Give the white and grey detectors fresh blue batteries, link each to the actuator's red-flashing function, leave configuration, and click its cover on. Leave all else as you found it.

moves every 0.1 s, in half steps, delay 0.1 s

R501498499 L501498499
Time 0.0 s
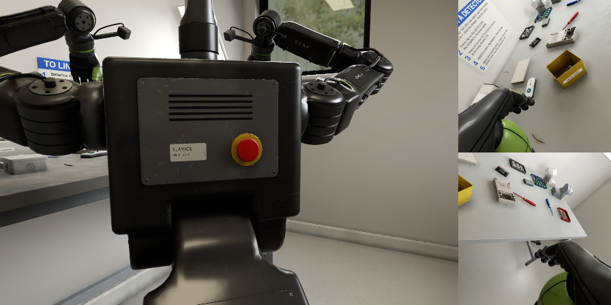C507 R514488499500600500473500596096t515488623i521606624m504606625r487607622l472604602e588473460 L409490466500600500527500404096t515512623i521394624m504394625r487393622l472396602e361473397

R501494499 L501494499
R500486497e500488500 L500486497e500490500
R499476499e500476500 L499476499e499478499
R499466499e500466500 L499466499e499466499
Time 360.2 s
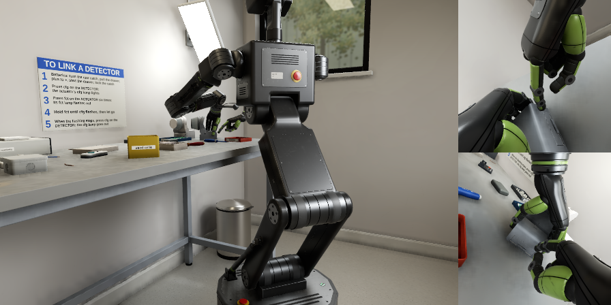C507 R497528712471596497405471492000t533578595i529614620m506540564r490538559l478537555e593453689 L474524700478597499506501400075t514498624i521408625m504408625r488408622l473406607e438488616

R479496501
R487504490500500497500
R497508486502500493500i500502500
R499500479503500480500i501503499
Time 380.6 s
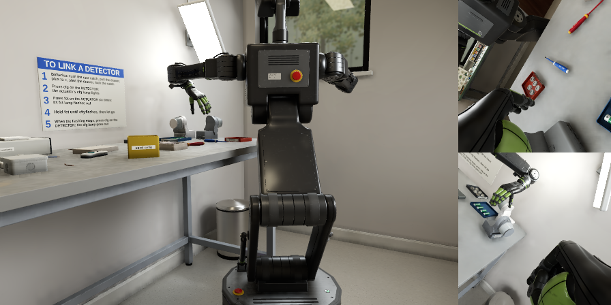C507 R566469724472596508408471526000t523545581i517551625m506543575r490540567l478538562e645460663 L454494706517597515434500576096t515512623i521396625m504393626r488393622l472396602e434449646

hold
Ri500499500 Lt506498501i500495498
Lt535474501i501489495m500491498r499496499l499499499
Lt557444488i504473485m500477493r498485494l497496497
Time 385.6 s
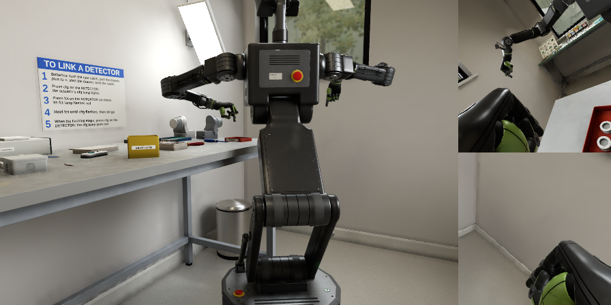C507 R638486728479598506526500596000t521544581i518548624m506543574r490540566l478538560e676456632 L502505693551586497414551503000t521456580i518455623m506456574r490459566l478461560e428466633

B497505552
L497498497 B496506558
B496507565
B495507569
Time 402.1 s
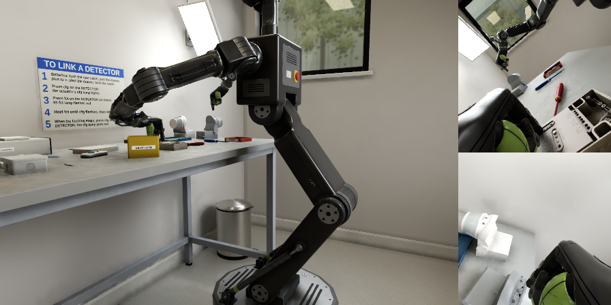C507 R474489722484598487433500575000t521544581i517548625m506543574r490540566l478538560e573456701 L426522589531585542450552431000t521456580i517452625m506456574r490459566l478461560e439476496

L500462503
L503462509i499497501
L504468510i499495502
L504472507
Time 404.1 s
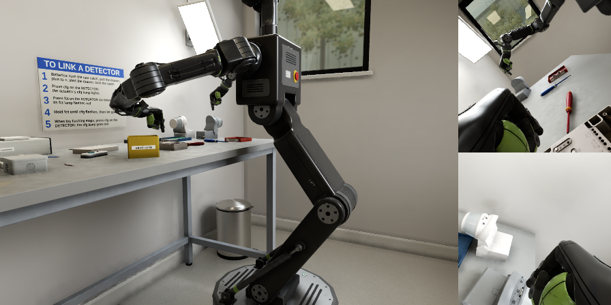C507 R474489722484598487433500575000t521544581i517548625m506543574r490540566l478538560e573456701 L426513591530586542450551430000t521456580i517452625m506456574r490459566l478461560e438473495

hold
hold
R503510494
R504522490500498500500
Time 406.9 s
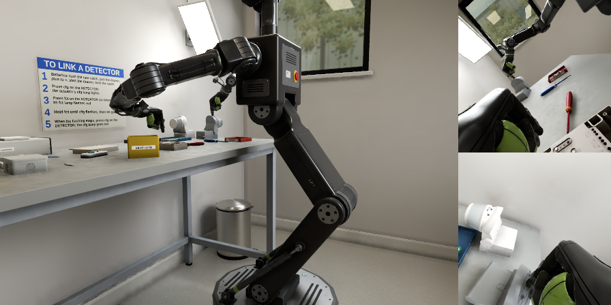C507 R473497721485598486433500574000t521544581i517549625m506543574r490540566l478538560e573458701 L425513591530586542450551430000t521456580i517452625m506456574r490459566l478461560e438473495

R504458510i500499500
R503472506
hold
R501496499i500499500
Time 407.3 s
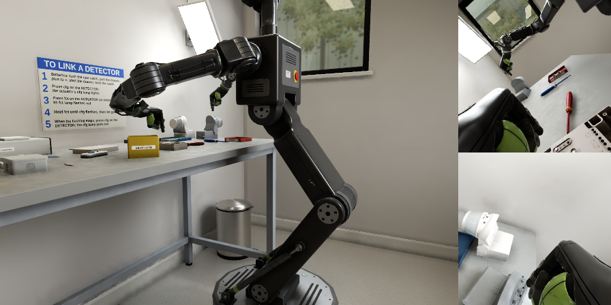C507 R474490722485598486433500574000t521544581i517549625m506543574r490540566l478538560e573457701 L426513591530586542450551430000t521456580i517452625m506456574r490459566l478461560e438473495

hold
hold
hold
R476498495506492497500
R446498490511484495500e439506506
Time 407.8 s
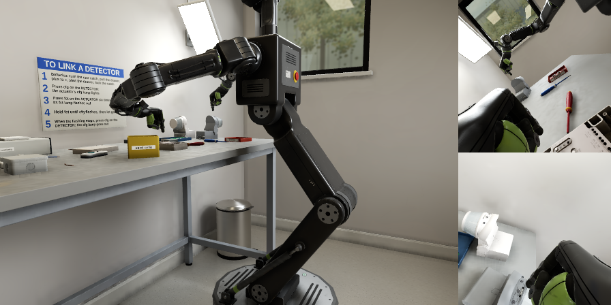C507 R473490723485598486432500574000t521544581i517547624m506543574r490540566l478538560e571457701 L426513591530586542450551430000t521456580i517452625m506456574r490459566l478461560e438473495

R414498485517476489500e407508504
R393496484523468486500e381504497
R383496479524464485500
R382494478524464485500
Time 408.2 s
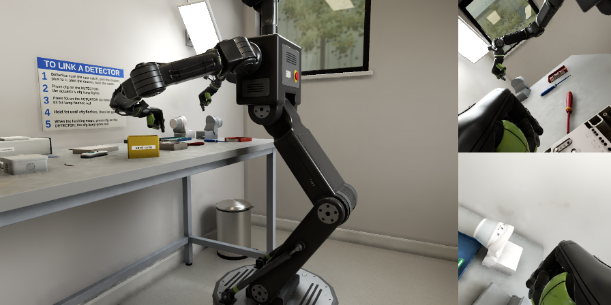C507 R456490721494600496420498560000t521544581i517547624m506543574r490540566l478538560e554458702 L426513591530586542450551430000t521456580i517452625m506456574r490459566l478461560e438473495

R386496479526466486500
R396496481524468488500
R420496486519474490500
R446498490514482495500
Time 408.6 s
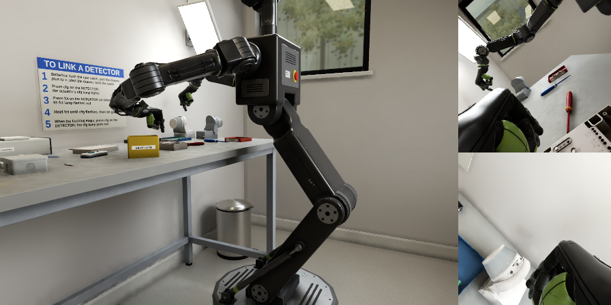C507 R429490718505599515406500535000t521544581i517547624m506543574r490540566l478538560e522455693 L425513591530586542450551430000t521456580i517452625m506456574r490459566l478461560e438472495

R475500497
R494498500503498500500
hold
hold
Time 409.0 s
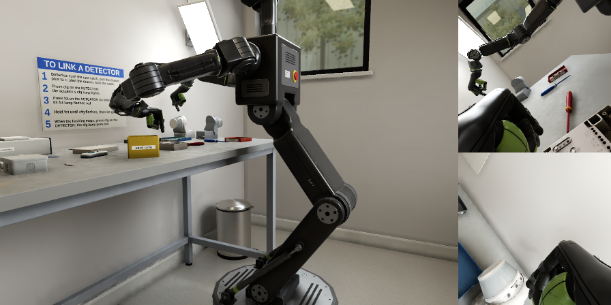C507 R423490717507598520404500529000t521544581i517547624m506543574r490540566l478538560e518455690 L425513591530586542450552430000t521456580i517452625m506456574r490459566l478461560e438472495

hold
hold
R503498500
hold
hold
R503498500
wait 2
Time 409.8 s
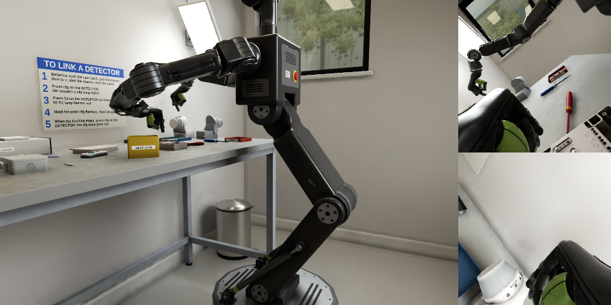C507 R423490718506598520404500529000t521544581i517547624m506543574r490540566l478538560e518455691 L425513591530586542450552430000t521456580i517452625m506456574r490459566l478461560e438472495

R504508490499500501500
R506520483499498501500
R506520486
R504516493
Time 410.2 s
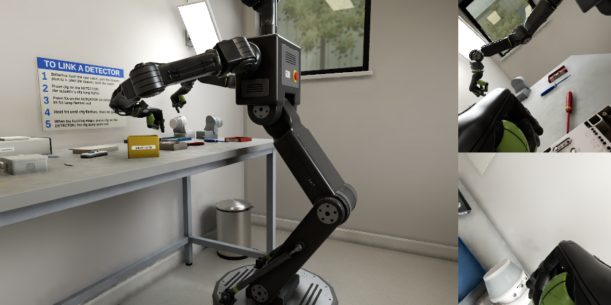C507 R424493715506598520404500528000t521544581i517547624m506543574r490540566l478538560e519457691 L425513591530586542450552430000t521456580i517452625m506456574r490459566l478461560e438472495

R503512500
R501512504
R500512503
R501510501
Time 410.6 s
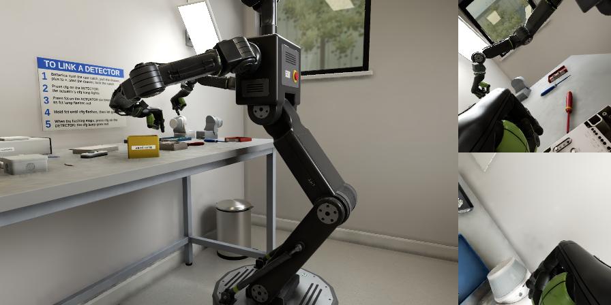C507 R424496716506598520404500528000t521544581i517547624m506543574r490540566l478538560e519458691 L425513591530586542450551430000t521456580i517452625m506456574r490459566l478461560e438472495

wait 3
R503500500i500502501
hold
R504502502
hold
hold
R504504502
R506506503i499502501
R507506504
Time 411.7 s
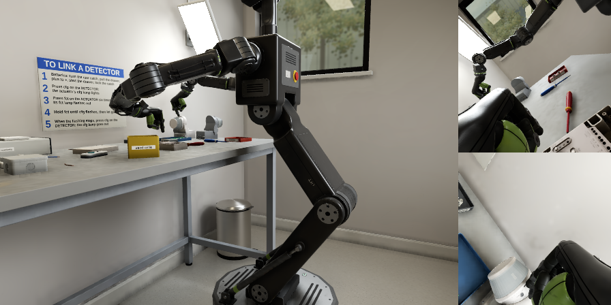C507 R424497716505598520404499528000t521544581i518547624m506543574r490540566l478538560e519459691 L425513591530586542450552430000t521456580i517452625m506456574r490459566l478461560e438472495

R507508507
R507508507i499503501
R507506507
R506492506
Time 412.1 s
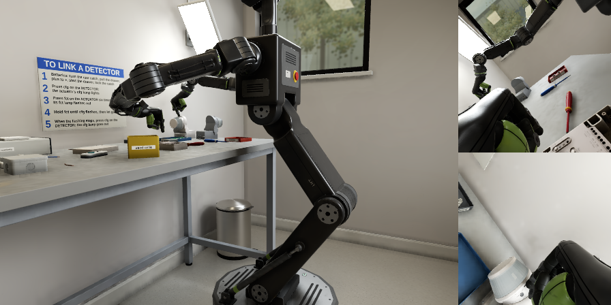C507 R424497716505598520404499528000t521544581i517547624m506543574r490540566l478538560e520459691 L425513591530586542450552430000t521456580i517452625m506456574r490459566l478461560e438473495

R504478504e494482500
R498462504
R497458506i500499500
R499472501
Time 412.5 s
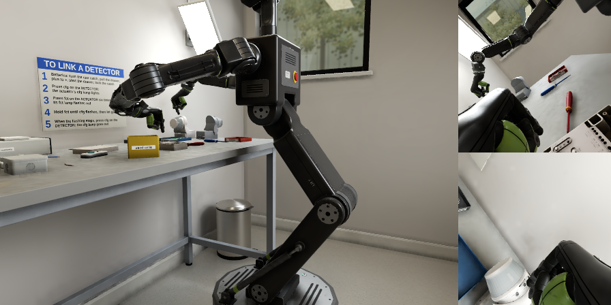C507 R424492718506598520404500528000t521544581i517550625m506543574r490540566l478538560e519455691 L425513591530586542450551430000t521456580i517452625m506456574r490459566l478461560e438473495

Ri500498500
R503498500
hold
hold
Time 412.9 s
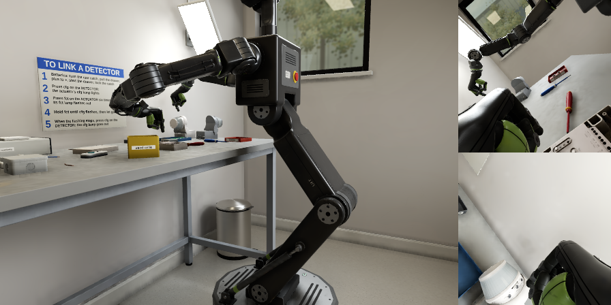C507 R423490718506598520404500528000t521544581i517547624m506543574r490540566l478538560e518454691 L425513591530586542450552430000t521456580i517452625m506456574r490459566l478461560e438473495

hold
R503496497
hold
hold
hold
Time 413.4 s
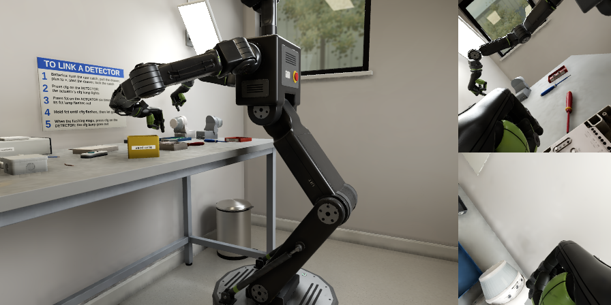C507 R423490718506598520404500528000t521544581i517547624m506543574r490540566l478538560e518454691 L425513591530586542450552430000t521456580i517452625m506456574r490459566l478461560e438473495

R506508494500502500500
R509520489
R507522490500502500500
R506516497
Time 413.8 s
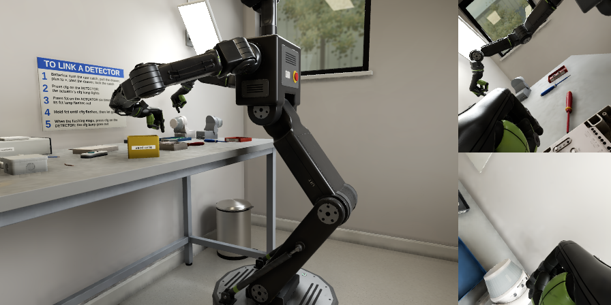C507 R424493716506598520404500529000t521544581i517547624m506543574r490540566l478538560e519456691 L425513591530586542450552430000t521456580i517452625m506456574r490459566l478461560e438473495

R503512500
R501510504
R500508503
R501508501500500500500
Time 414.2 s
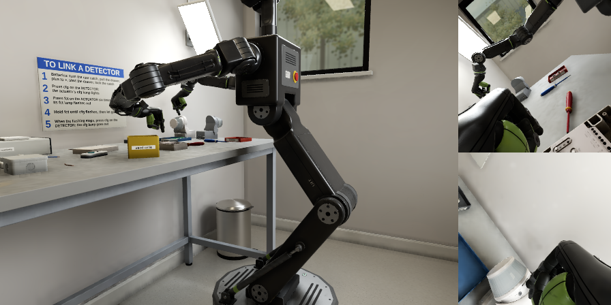C507 R424496717506598520405500530000t521544581i517547624m506543574r490540566l478538560e520458691 L425513591530586542450551430000t521456580i517452625m506456574r490459566l478461560e438473495

hold
R503500500
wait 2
R501502501i500502501
R501506504
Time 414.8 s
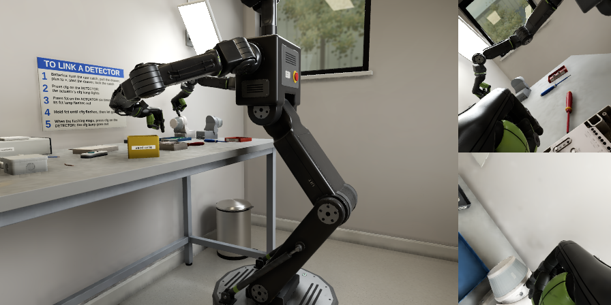C507 R424497717506598520405500530000t521544581i517546624m506543574r490540566l478538560e520458691 L425513591530586542450552430000t521456580i517452625m506456574r490459566l478461560e438473495

R503506503
Ri499503501
hold
Ri499504501
hold
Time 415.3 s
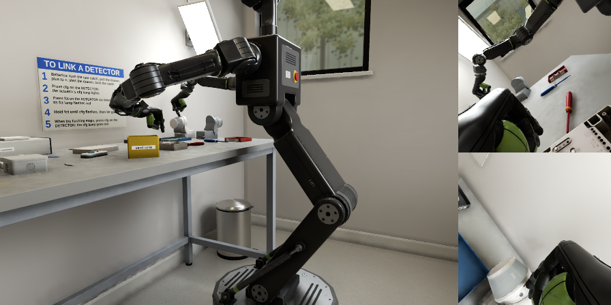C507 R424497717506598520405500530000t521544581i518546624m506543574r490540566l478538560e519458691 L425513591530586542450552430000t521456580i517452625m506456574r490459566l478461560e438473495

R504506502i499505502
R504508504i499505502
R506510506
R507510507i499506502
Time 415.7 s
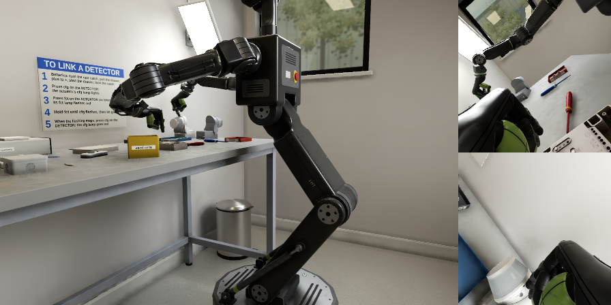C507 R424497717506598520404500530000t521544581i518546624m506543574r490540566l478538560e519458691 L425513591530586542450552430000t521456580i517452625m506456574r490459566l478461560e438473495

R508510509
R510508510i499507502
R506494506i499505502
R503476503
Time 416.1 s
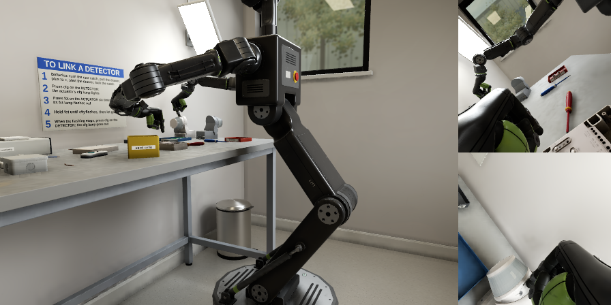C507 R424497718506598520405500530000t521544581i517548625m506543574r490540566l478538560e520458691 L425513591530586542450552430000t521456580i517452625m506456574r490459566l478461560e438473495

R497458500i500502500
R499452499i500498499
R500468497i501496499
R501488499
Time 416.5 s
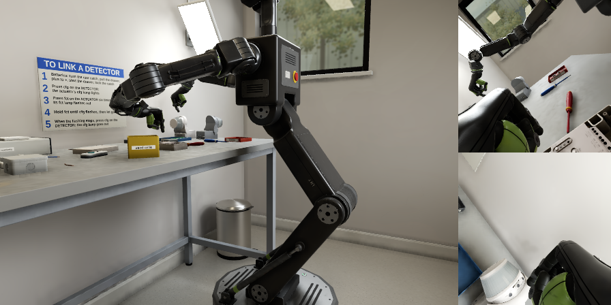C507 R424490719506598520405500530000t521544581i517550625m506543574r490540566l478538560e518455691 L425513591530586542450552430000t521456580i517452625m506456574r490459566l478461560e438473495

Ri500497499
Ri500499500
L503500500
L502510496e498500504
L502522490e500502503
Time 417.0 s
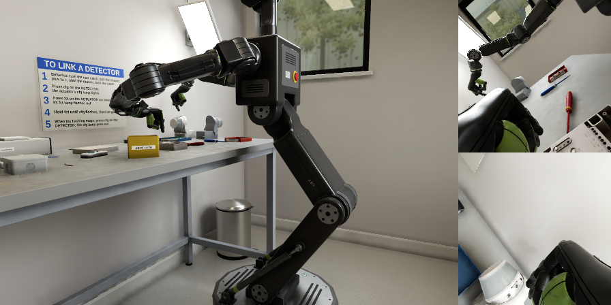C507 R424490719506598520405500530000t521544581i517548624m506543574r490540566l478538560e518455690 L425513591530586542450551430000t521456580i517452625m506456574r490459566l478461560e438473495

L500524489
L500522489
L503512494500502500500
hold
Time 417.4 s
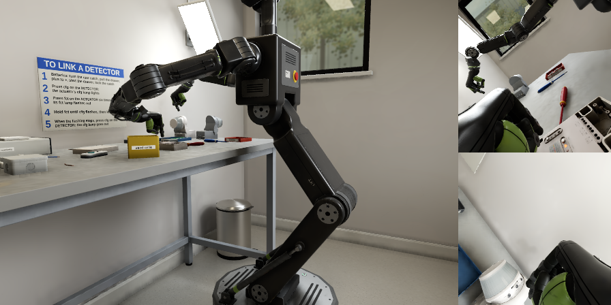C507 R424490719506598520405500530000t521544581i517548624m506543574r490540566l478538560e518454690 L425518589530586542450552430000t521456580i517452625m506456574r490459566l478461560e438474495

hold
L501498499
L501502499
L501522499
L503538500
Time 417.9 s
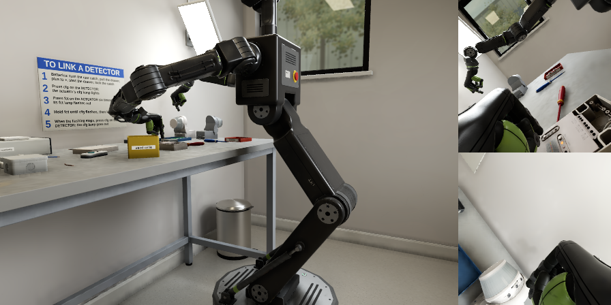C507 R424490719506598520405500530000t521544581i517548624m506543574r490540566l478538560e518454690 L425520589531586541449552431000t521456580i517452625m506456574r490459566l478461560e438474495

L503528500
L503514497
L503494500
L503474500
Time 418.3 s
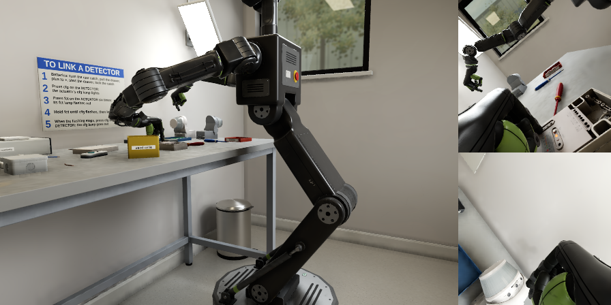C507 R424489719506598520405500530000t521544581i517548624m506543574r490540566l478538560e518454690 L425523589531585542450552431000t521456580i517450625m506456574r490459566l478461560e439476496

L503474500i500502499
L504490499
L504518499i500499500
L501538499i500499500e498512513
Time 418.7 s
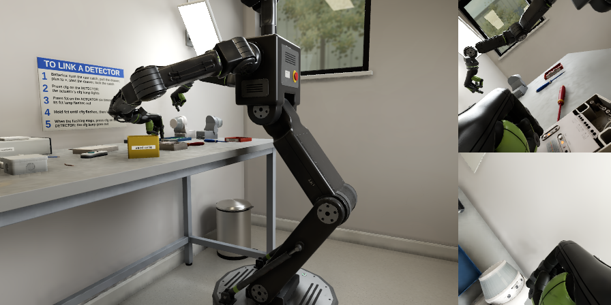C507 R424490719506598520405500530000t521544581i517548624m506543574r490540566l478538560e518454690 L425520589531586541449552431000t521456580i517453624m506456574r490459566l478461560e439476495

L501528499i500501500
L501516499i500501500
L503496503
L503476503i500501500
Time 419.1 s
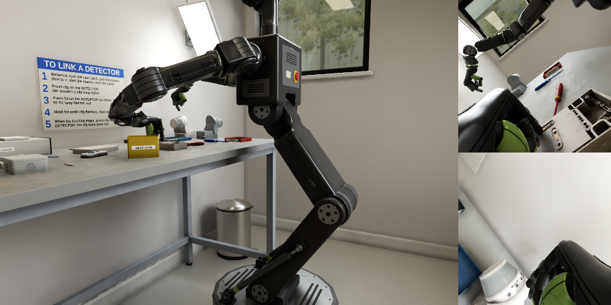C507 R424489719506598520405500530000t521544581i517548624m506543574r490540566l478538560e518454690 L425523588531585542450552431000t521456580i517451625m506456574r490459566l478461560e438476496

L501474501
L504488499
L504518499
L503538497
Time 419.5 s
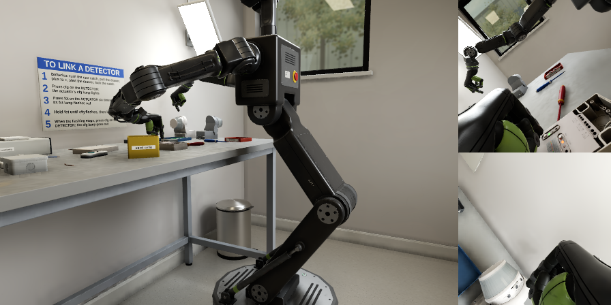C507 R423490719506598520405500530000t521544581i517548624m506543574r490540566l478538560e518454690 L425520589531586541449551431000t521456580i517453624m506456574r490459566l478461560e438474495

L503528500
L503516500
L504496502
L504476502
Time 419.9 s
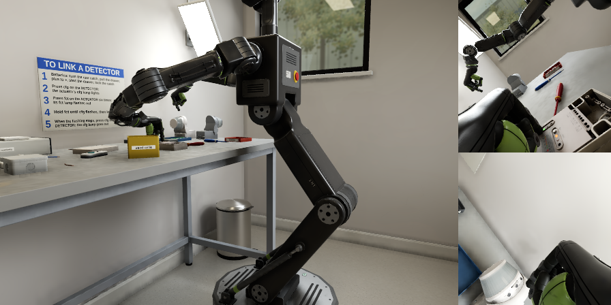C507 R424489719506598520405500530000t521544581i517548624m506543574r490540566l478538560e518454690 L425523588531585543450552431000t521456580i517451625m506456574r490459566l478461560e439476496

L501474501
L503488500
L504518499e498502507
L503538497
